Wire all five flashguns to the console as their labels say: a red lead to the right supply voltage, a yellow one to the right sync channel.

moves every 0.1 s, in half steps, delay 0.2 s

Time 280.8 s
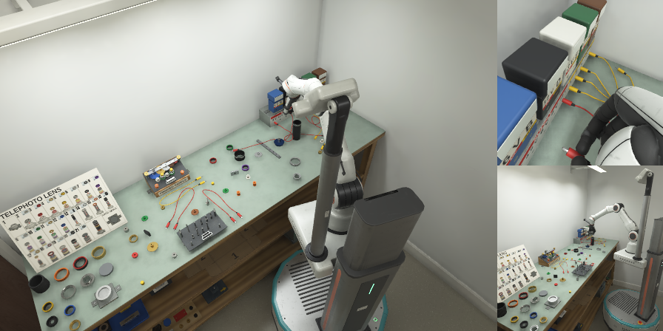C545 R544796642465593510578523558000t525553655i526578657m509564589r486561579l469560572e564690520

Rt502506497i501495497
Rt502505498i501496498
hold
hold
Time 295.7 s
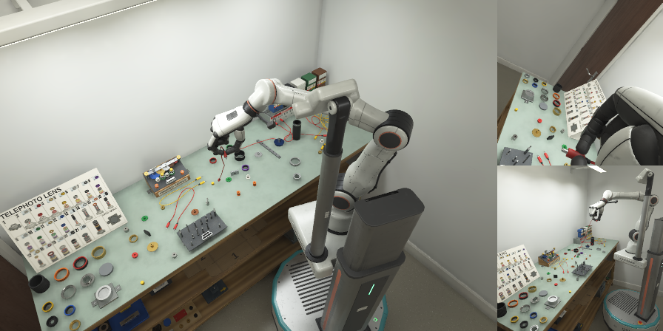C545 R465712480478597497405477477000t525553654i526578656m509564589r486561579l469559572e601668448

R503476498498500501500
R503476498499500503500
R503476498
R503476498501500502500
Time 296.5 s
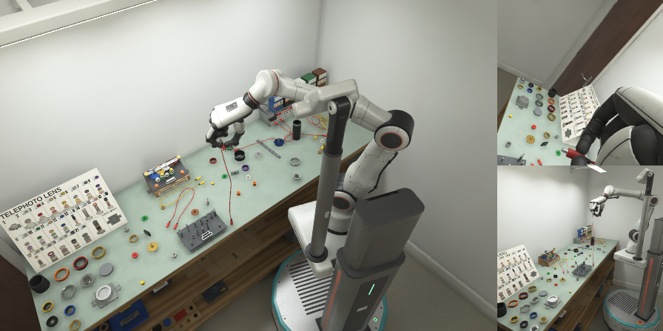C545 R465702478476597497406476478000t525553654i526578656m509564589r486561579l469559572e601668448

R502476499
R503478498
R503488501
hold
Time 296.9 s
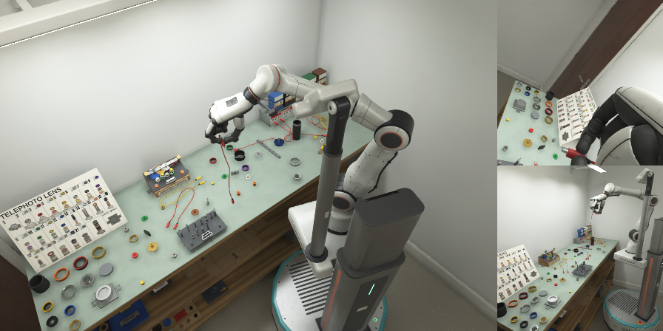C545 R465696478475597497406475478000t525553654i526578656m509564589r486561579l469559572e601668448

hold
hold
hold
hold
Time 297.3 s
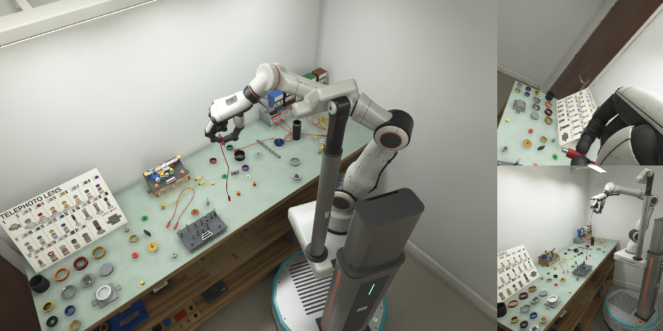C545 R465696478475597497406475478000t525553654i526578656m509564589r486561579l469559572e601668448

R504500502
hold
hold
hold
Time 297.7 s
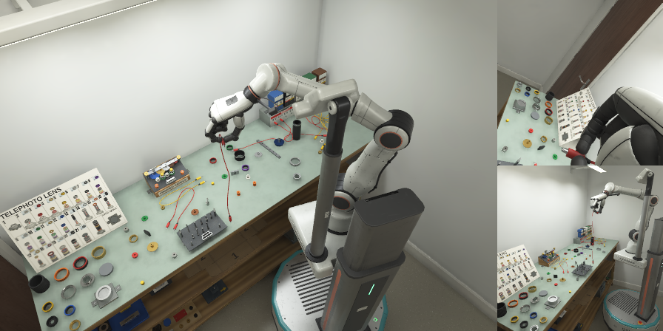C545 R465697478475597497406475478000t525553654i526578656m509564589r486561579l469559572e601668448

hold
R499478498501502502500
R498456497501504502500
R501442497
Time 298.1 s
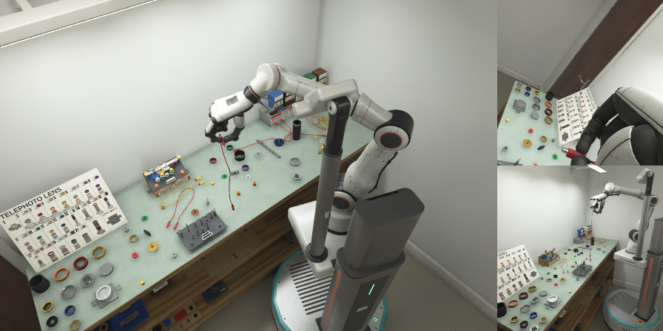C545 R465693478474596498406474479000t525553654i526578656m509564589r486561579l469559572e601668448

R503438498500502500500
R507430503500506500500
R510426512499508498500
R519422526499512496500
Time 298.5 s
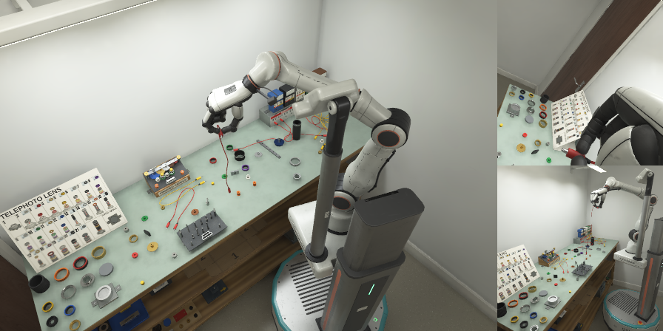C545 R465681478474597498405474481000t525553654i526578656m509564589r486561579l469559572e599667450

R528424539497516492500
R541432552496522493500
R552442569497528492500
R562454579497534492500
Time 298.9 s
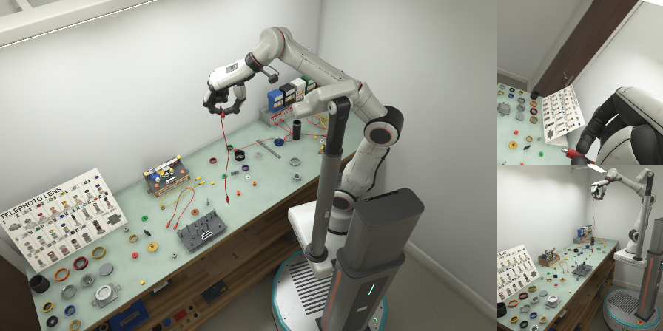C545 R471665486478598499403478494000t525553654i526578656m509564589r486561579l469559572e593666451

R566464586497538495500
R571474590498542497500
R575482592498544497500
R574490590498542497500
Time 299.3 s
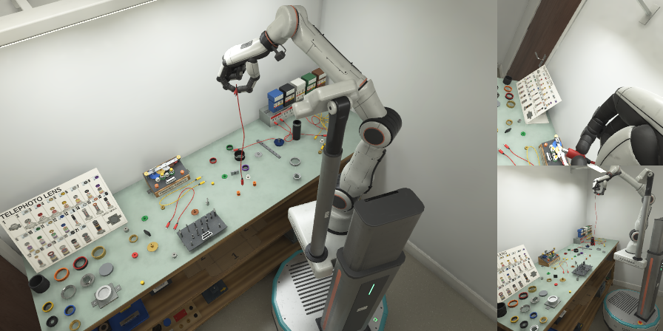C545 R485657504481598502404481522000t525553654i526578656m509564589r486561579l469559572e591666448

R573494593499544496500
R572498591501544497500
R573500593499544498500
R575502592499542498500
